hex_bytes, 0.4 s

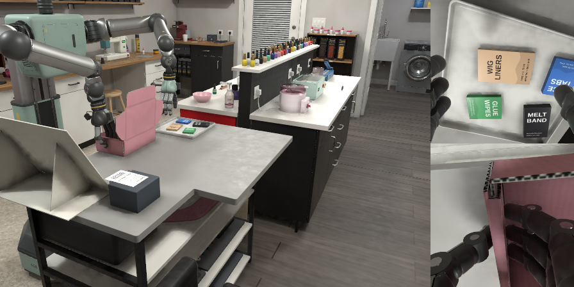R -446 542 1395, 15 99 -7, 44 0 90, 3, tips 0 -12 144, 23 9 146, 0 9 146, -23 9 146. L -218 480 1725, 1 100 -1, 26 0 97, 106, tips 0 62 145, 23 -61 146, 0 -61 147, -23 -61 147. Base. Camera 588, 0 36 93, 100 -1 0

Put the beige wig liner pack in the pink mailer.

8008027FF800800800FFF8007F380D8008008008007F27F180080A81171784CB16800800800289800800800800800800800800800800800800800800800
